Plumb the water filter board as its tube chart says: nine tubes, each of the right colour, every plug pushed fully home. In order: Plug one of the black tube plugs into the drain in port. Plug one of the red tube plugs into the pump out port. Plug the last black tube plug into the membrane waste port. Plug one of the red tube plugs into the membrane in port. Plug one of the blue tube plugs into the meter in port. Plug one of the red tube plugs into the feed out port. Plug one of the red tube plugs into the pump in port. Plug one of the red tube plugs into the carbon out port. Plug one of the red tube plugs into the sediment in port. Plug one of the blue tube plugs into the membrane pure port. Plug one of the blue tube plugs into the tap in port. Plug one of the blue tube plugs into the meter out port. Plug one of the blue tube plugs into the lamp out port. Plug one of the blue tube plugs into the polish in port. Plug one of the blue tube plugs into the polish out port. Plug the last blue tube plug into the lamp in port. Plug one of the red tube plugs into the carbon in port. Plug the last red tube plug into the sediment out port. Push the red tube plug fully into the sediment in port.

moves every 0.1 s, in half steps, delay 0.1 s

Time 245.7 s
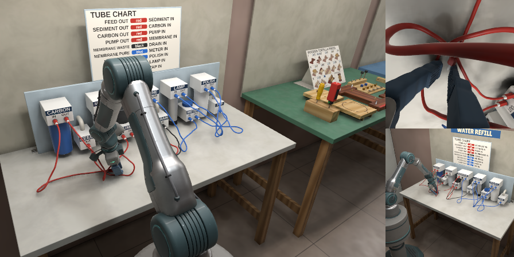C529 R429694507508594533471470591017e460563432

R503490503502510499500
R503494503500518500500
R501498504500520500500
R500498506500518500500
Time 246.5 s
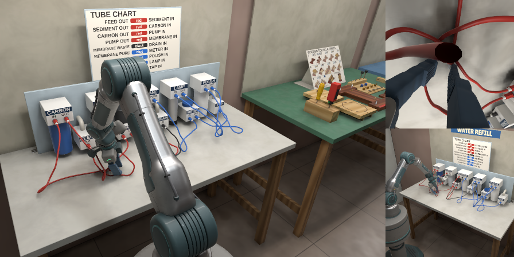C529 R428693508513594532485470594027e459564433

R476498494
R473498493
R474498495
R476498494500500500490
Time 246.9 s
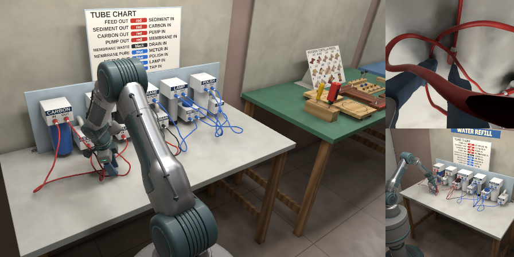C529 R425693507513594532485470594027e457565432

R484498496
R495500495
R501504496
R502508493
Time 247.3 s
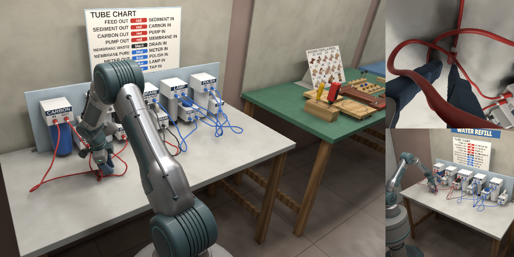C529 R420693507513594532485470594017e455566432

R502510493
R501508496
R501506498
hold
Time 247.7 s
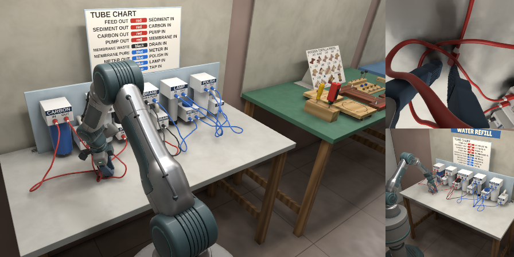C529 R420695506513594532485470594017e454567432

hold
hold
hold
hold
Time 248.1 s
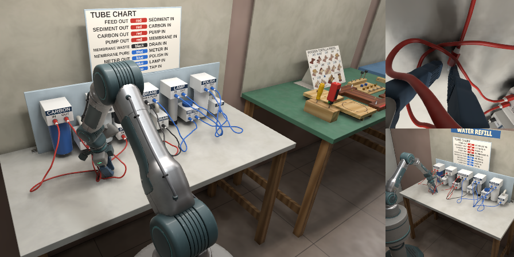C529 R420695506513594532485470594017e454567433

R504490499
R506478498
R504468501
R499468502502500499509
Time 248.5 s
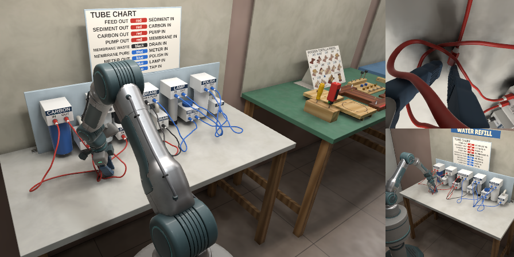C529 R421694506513594532485470594017e455566432

R485478504502502499500
R472488503499504498500
R464494504499504498500
R468496502500504500500
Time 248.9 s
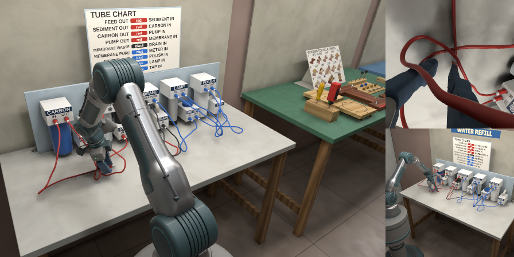C529 R418690506513594532486470594026e454565431

R480496501
hold
hold
hold
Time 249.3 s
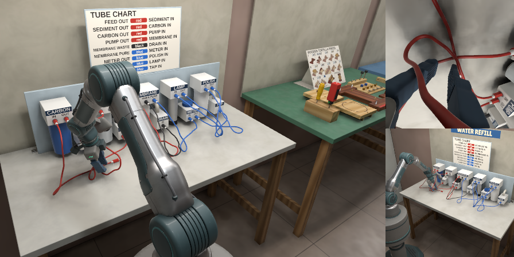C529 R413690507514594532488470595026e452567431

R501496498
R508496500
R521498501
R538498504
R555494506
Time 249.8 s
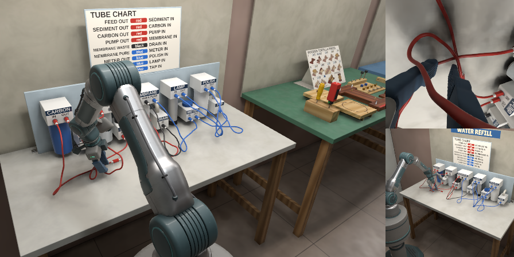C529 R416690507514594532488470595026e453567431

R564484506500494500500
R563470504501486502500
R544456503501476496506
R520442505504470482500
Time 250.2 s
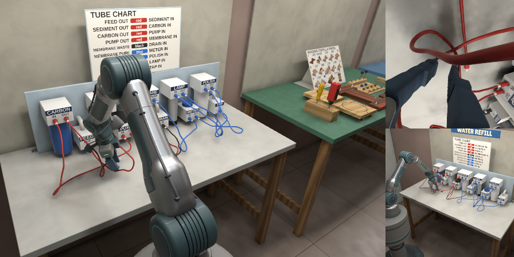C529 R427686508511594533482469594026e460562430

R488446509508470469500
R463462516516474459500
R452490523520478457500
R460512536519480464500
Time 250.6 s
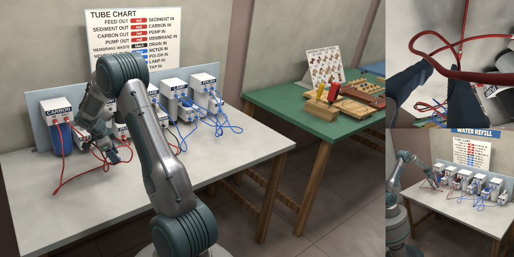C529 R424677511523587543457470585032e458560427

R479524539516484473500
R494526533510488485500
R503516520504494493500
hold
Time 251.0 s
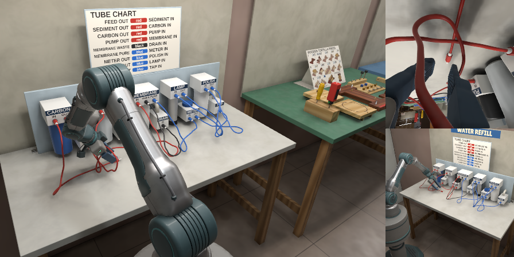C529 R420682518532578553444470577032e449569430

R502498501
hold
hold
R506512509500500500485
R511524518
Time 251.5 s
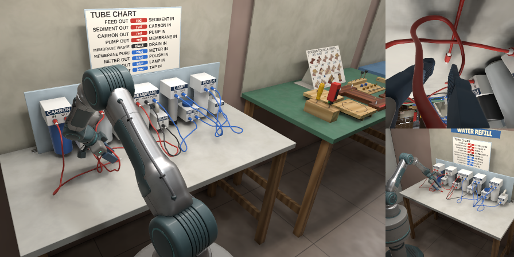C529 R420683518532578554444470577032e448570431

R513530524
R510526522
R507524512
R505522505
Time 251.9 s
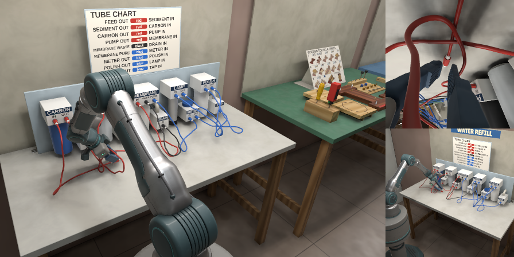C529 R421688522532578554444470577017e448574435

R504520499
R502518499
R502516499
R501514498
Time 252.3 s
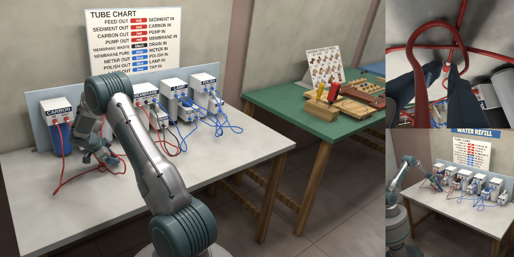C529 R422693523532578554444470577017e447577436

hold
hold
hold
hold
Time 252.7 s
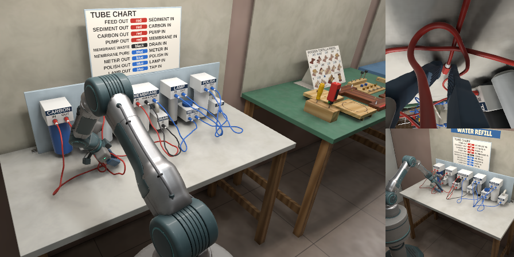C529 R422694523532578553444470577016e446577437

R502508499502502501493
hold
hold
hold
